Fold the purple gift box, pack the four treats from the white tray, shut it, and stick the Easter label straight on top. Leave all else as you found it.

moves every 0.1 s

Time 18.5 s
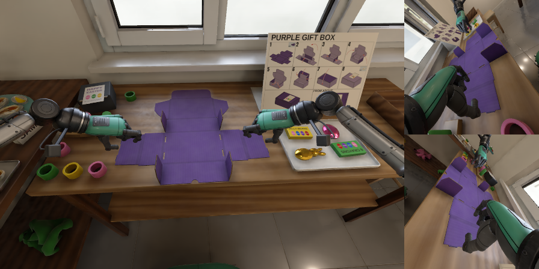C549 R548615342485598512403483514030t516516607i516578607m506544574r490540566l478539559e609572258 L437614335513598513405516473031t516485608i516422608m506456574r490460566l479461560e383562246 E497540

R520528513 L478528512e510508511
R508525505500499498500 L491525505500501502500e507506507
R502519501 L498519501e505505504
R497513499 L503513500e503505502
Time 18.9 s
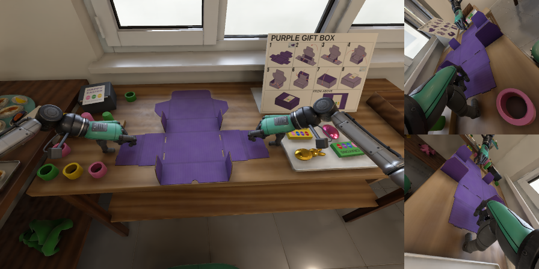C549 R553625346487599511402485512030t516516607i516578607m506544574r490540566l478539559e605575261 L431625339512599512404514475030t516485607i516422608m506456574r490460566l479461560e387565250 E497540

R493505499500500500500 L507505500
R489503499 L511505500
R487503500 L513505501t501500500
R489503500 L511505501
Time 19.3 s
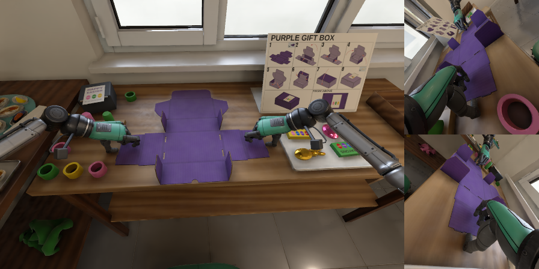C549 R550626346487599511402486512030t515516607i516578607m506544574r490540566l478539559e604575262 L434625339511599512404514475030t515484607i516422608m506456574r490460566l479461560e387565251 E497540

hold
L506505499
Rt501501499
hold
R496503500499500500500t501502499 L505504499500500500500t502498499
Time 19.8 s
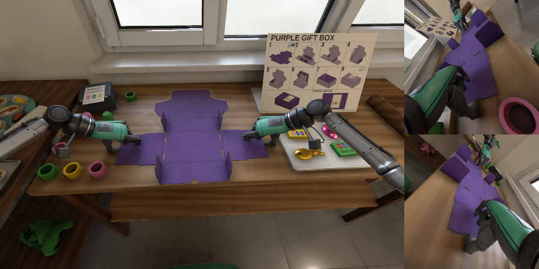C549 R549626346488599511402486512032t515514607i516578607m506544574r490540566l478539559e604575262 L435625339510599512404513475032t515486608i516422608m506456574r490460566l479461560e387565251 E497540

R496498500498501493500 L505500500498499506500
R495493500498501486500t502502499 L505495500496498513500t502497499
R494485500498501486500 L507487501496498514500t502497499
R491481499499501490500 L509481500497498510500
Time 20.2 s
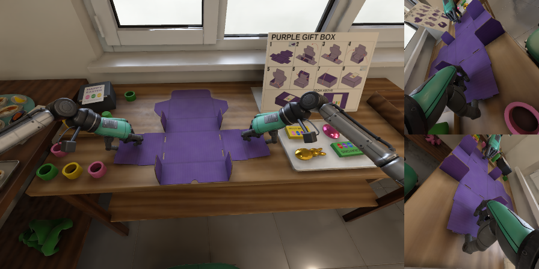C549 R549622345504600508401503513032t516514608i516578607m506544574r490540566l478539559e604573264 L435622339494600508404496473032t516486608i516422608m506456574r490460566l479461560e387562253 E497540

R488477498500500499500t501503498 L513477500500500500500
R484475498501499509500e503496500 L517475500502501491500t501496498
R479475497502499515500t501504498 L521476500504501485500
R476479497502499518500 L525479500504501483500t501495497
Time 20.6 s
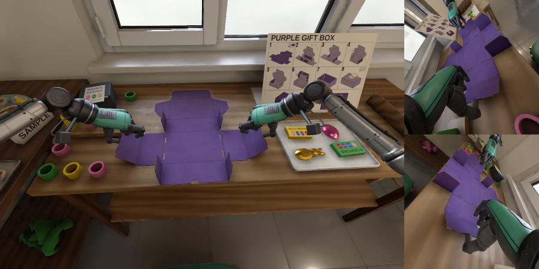C549 R544612345493599511401492512031t516515607i516578607m506544574r490540566l478539559e605571265 L440611340505599512404508474032t516486607i516422608m506456574r490460566l479461560e386561254 E497540

R472484496502498518500t500504498 L529485500504501482500
R472491497501498518500 L529492500504502482500t501496498
R476502498501499515500 L524503500503501485500t501499499
R485511499501500511500t501499500 L515511500502501489500t501502500e504510497
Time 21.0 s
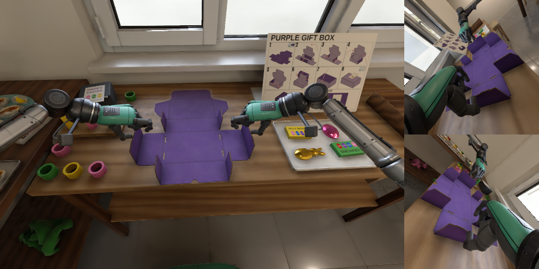C549 R533608344471595513405470510025t516521605i516578607m506544574r490540566l478539559e603575264 L450607340526595517407530477024t516478604i516422608m506456574r490460566l479461560e387564252 E497540

R503515500500500502500t501497501 L497515500500500499500t501504501
R520515502498501492500t501494502 L480516499497499508500t501507502
R529506505498501487500t500493501 L471506500496498512500t500507501
R529493502499501487500t500496501 L472493498497499512500t500505501
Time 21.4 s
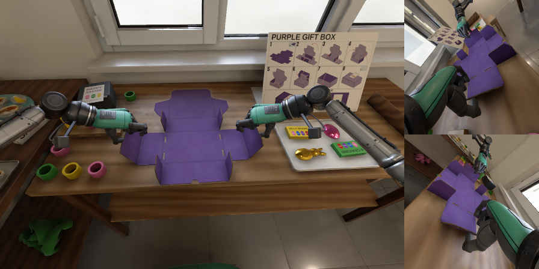C549 R541612344482598511402481511030t517516607i516578607m506544574r490540566l478539559e605574262 L442611339516598513405519475030t517484607i516422608m506456574r490460566l479461560e386563250 E497540

R519480497499501491500t499498500 L482480495498499508500t499502500
R506470492t499500500 L495470492499500504500t499500500
R495464487 L506464486
R490464482 L512464482
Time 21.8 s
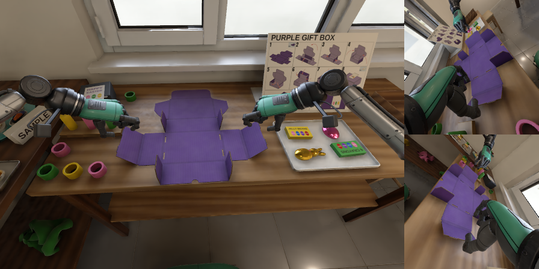C549 R544600341487599511402486512031t516515607i516578607m506544574r490540566l478539559e609569262 L441599335511599512404513474031t516485607i516422608m506456574r490460566l479461560e383557249 E497540

R488470480 L514470480
R489478482 L513478483
R493489489 L508488490
R497496497 L504496496
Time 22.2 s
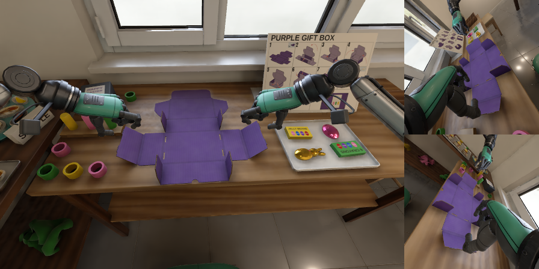C549 R540592335488599511402486512031t516515607i516578607m506544574r490540566l478539559e612566261 L445591330510599512404513474031t516485607i516422608m506456574r490460566l479461560e380554246 E497540

hold
hold
hold
Rt500500501i500501502m500500501 L500500500
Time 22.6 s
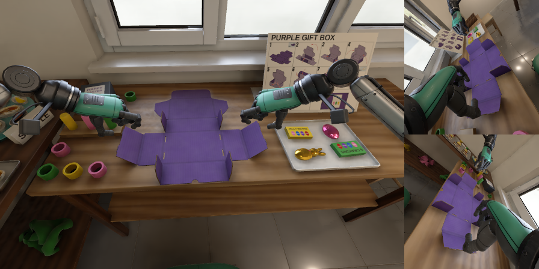C549 R540592335487599510402486512031t516515607i516578607m506544574r490540566l478539559e611566261 L445591330511599512404514474031t516485607i516422608m506456574r490460566l479461560e380554246 E497540

Rt501496508i500507510m500501512r500499505l501500501
Rt503487515i502517517m499509532r499501524l502498514
Rt499478515i504521514m498537547r497526550l499510538
Rt498478508i504516507m498559538r497554551l494542547
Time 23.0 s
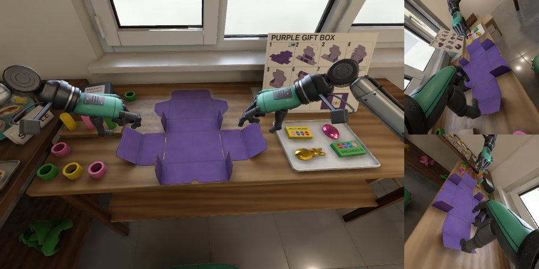C549 R540592335487599510402486512067t517498624i518599625m504563616r489549605l479539586e611566261 L445592330511599512404514474031t516485607i516422608m506456574r490460566l479461560e380554246 E497540

Rt499486502i504507502m499553519r498564530l491562530
Rt499494499i502504499m500527502l494550508
Rt500497499m500511499l499527495
Rr500507499l500512495
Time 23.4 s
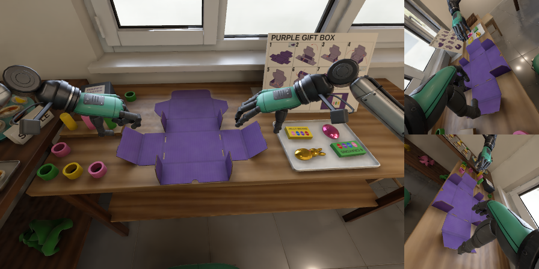C549 R540592335487599510402486512096t515488623i521605624m504604625r487604622l472599605e611566261 L445592330511599512404514474031t516485607i516422608m506456574r490460566l479461560e380554246 E497540

Rl500508496
Lt501502504i500496506m500500505r500500501
Lt502509512i501487514m499497522r499501515l501502506
Lt499518516i502478516m498474543r498486543l500498528
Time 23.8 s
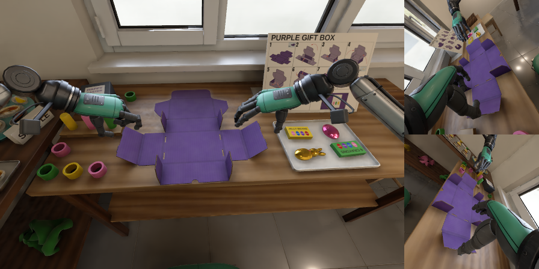C549 R540592335487599510402486512096t515488623i521605624m504606625r487607622l472604603e611566261 L445592330511599512404514474041t517490615i516412618m506456588r490462575l480462563e380554246 E497540

Lt499523511i504481510m498451543r495453553l496473547
Lt498518505i505490504m499442528r498440540l492439537
Lt501509500i504496500m500466509r499447514l491440517
Lt499504500i502497500m500481501r501475500l497463498
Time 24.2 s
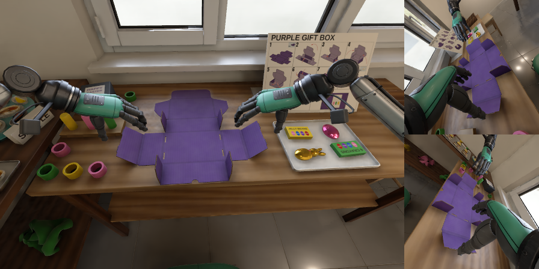C549 R540592335487599510402486512096t515488623i521605624m504606625r487607622l472604603e611566261 L445592330511599512404514474096t516511623i521396625m504400626r487401623l471405607e380554246 E497540

Lm500493499r500488498l500487495
Ll501494497
Ll500495497
Re495508500 Lm500499500r500499500
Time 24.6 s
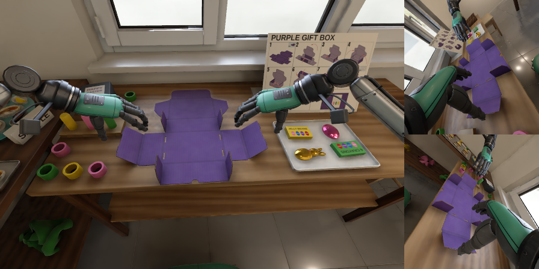C549 R540592335487599511402486512096t515488623i521605624m504606625r487607622l472604603e611566261 L445592330511599512404514474096t515512623i521396625m504394625r487394622l472397603e380554246 E497540

Re487520499
Re480529499
Re475531500
Re472530501
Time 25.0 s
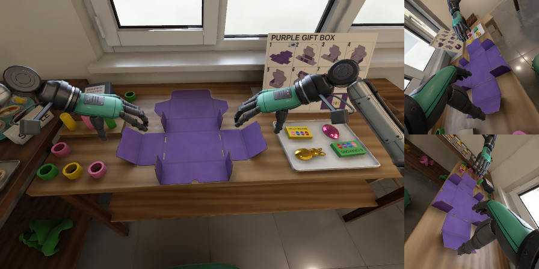C549 R540592336487599511402486512096t515488623i521605624m504607625r487607622l472604603e604576260 L445592330511599512404514474096t515512623i521396625m504394625r487393622l473399604e380554246 E497540

Re469528502
Re466527502
Re466523503
hold
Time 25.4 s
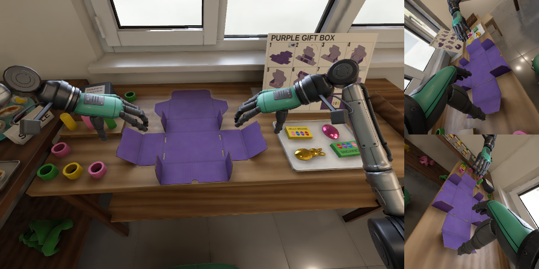C549 R540592336487599511402485512096t515488623i521605624m504607625r487607622l472604603e591587261 L445592330511599512404514474096t515512623i521396625m504394625r487393622l473399604e380554246 E497540

Re491505501
hold
hold
hold
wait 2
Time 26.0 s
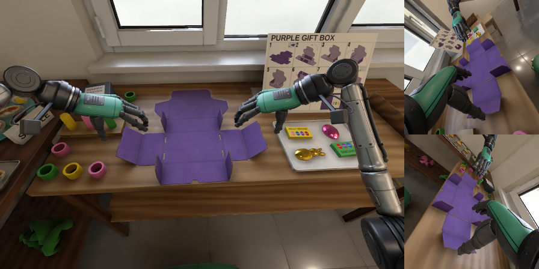C549 R540592336487599511402486512096t515488623i521605624m504607625r487607622l472604603e589588261 L445592330511599512404514474096t515512623i521396625m504394625r487393622l473399604e380554246 E497540

Le504513499
Le508524499
Le512530499
L500499500e515530500
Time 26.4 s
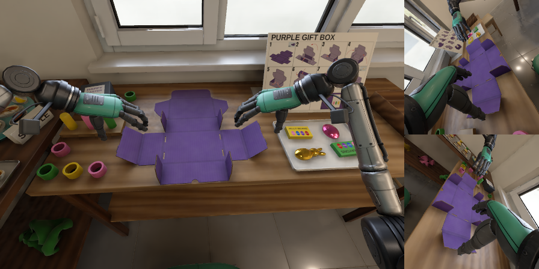C549 R540592335487599511402486512096t515488623i521605624m504607625r487607622l472604603e589588261 L445592330511599512404514474096t515512623i521396625m504394625r487393622l473399604e383561246 E497540

Le518531501
L501500500e521533502
Le524533503
Le528532504
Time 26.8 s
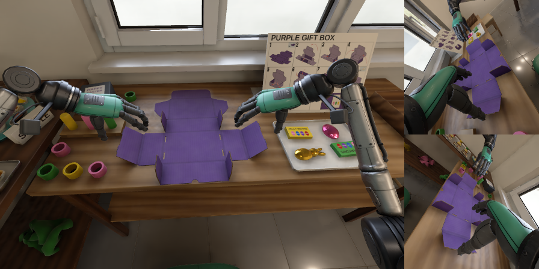C549 R540592336487599511402486512096t515488623i521605624m504607625r487607622l472604603e589588261 L445592330511599512404514474096t515512623i521396625m504394625r487393622l473399604e391574247 E497540

L500499500e531531505
Le534529506
Le529522506
hold
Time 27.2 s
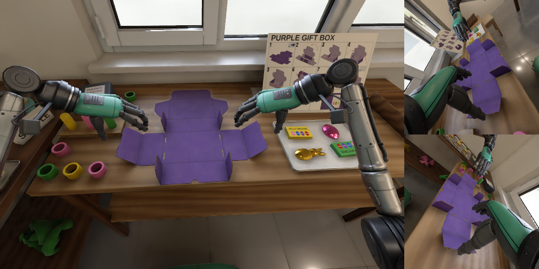C549 R540592336487599511402486512096t515488623i521605624m504607625r487607622l472604603e589588261 L445592330511599512404514474096t515512623i521396625m504394625r487393622l473399604e404586249 E497540

hold
R500500499
hold
hold
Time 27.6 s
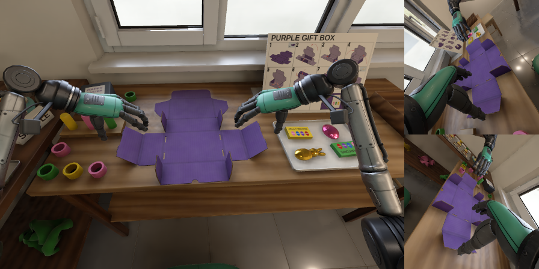C549 R540592335487599511402486512096t515488623i521605624m504607625r487607622l472604603e589588261 L445592330511599512404513474096t515512623i521396625m504394625r487393622l473399604e405586249 E497540

hold
R483497505498501499500t500505501i500497501m500499500r500499500l500499501 L496501500499494495500t500495501i500501500m500502500r500501500l500502501
R465495510497502498500t500511502i500490502m500493500r500493500l500495503 L491503501498487491500t500489501i500506500m500507500r500506500l500507503
R450497511496503497500m500488500r500488500l500491505 L486505501497484489500t500485501i500511500m500513500r500512500
